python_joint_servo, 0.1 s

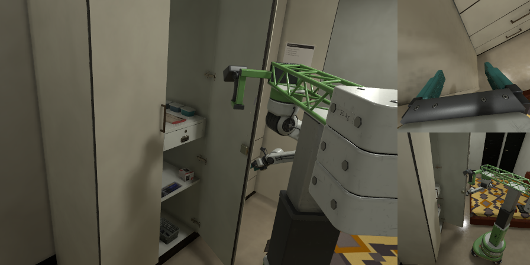R joints 74 66 -130 106 50 -18 -159, 806 -33 897, 47 54 -70, 56 -79 -23, 94. Torso joints 593. Camera -901 458 1772, 93 -7 -35, -4 -100 8
arm.servo_j([1.297, 1.157, -2.268, 1.851, 0.876, -0.306, -2.768])
arm.gripper.move(0.094)
torso.move(0.593)

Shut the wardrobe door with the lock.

arm.servo_j([1.297, 1.147, -2.266, 1.847, 0.869, -0.310, -2.768])
torso.move(0.594)
